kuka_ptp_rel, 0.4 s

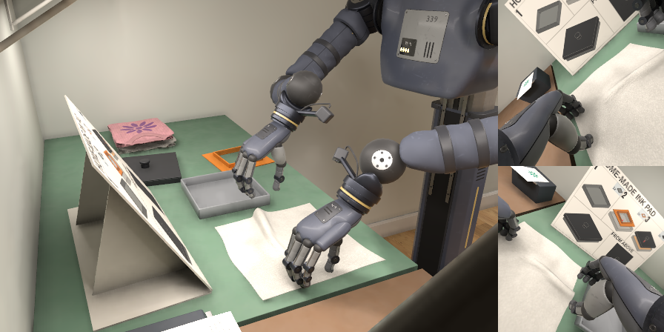R joints 51 7 -60 88 14 -92 63, 581 22 77, 0 0 -100, 100 -8 0, 45, tips 15 17 125, 21 77 125, 4 77 126, -13 77 122, -28 79 109. L joints 67 49 -89 90 48 -44 45, 611 231 15, 0 -1 -100, -98 22 -1, 45, tips 15 -17 124, 21 -77 125, 4 -77 125, -12 -77 122, -27 -80 109. Torso joints 672. Camera 1016 710 483, -46 -79 -40, -86 51 -2

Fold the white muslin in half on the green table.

R: PTP_REL {A1 -0.04, A2 -0.20, A3 -0.08, A4 -0.24, A5 -0.12, A6 0.10, A7 0.06}
R: GRIP(38.9)
R: SET_thumb({thumb_x -0.1, thumb_y 4.3, thumb_z 0.0})
R: SET_index({index_x 0.0, index_y -4.1, index_z 0.0})
R: SET_middle({middle_x 0.0, middle_y -5.1, middle_z 0.0})
R: SET_ring({ring_x 0.0, ring_y -4.1, ring_z 0.0})
R: SET_little({little_x -0.1, little_y -3.2, little_z 0.0})
L: GRIP(47.0)
L: SET_middle({middle_x 0.9, middle_y -0.6, middle_z 0.1})
